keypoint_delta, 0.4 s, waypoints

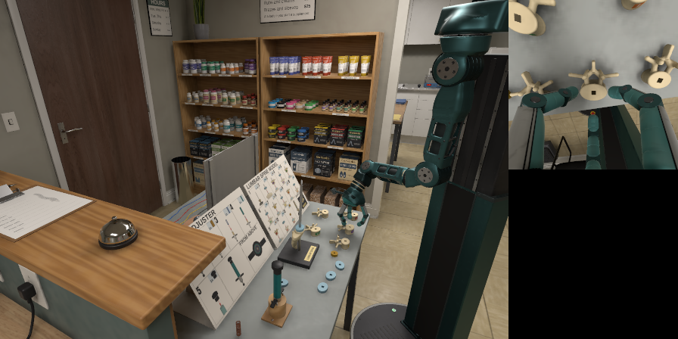R 409 719 1156, 0 100 0, 93 0 38, 54, tips 0 -35 152, 30 18 152, -31 18 152. Base. Camera 780, -1 37 93, 100 3 0

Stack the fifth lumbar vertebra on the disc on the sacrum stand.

R500541500503500502495500499t500500500i500500500m500500500 B500500500
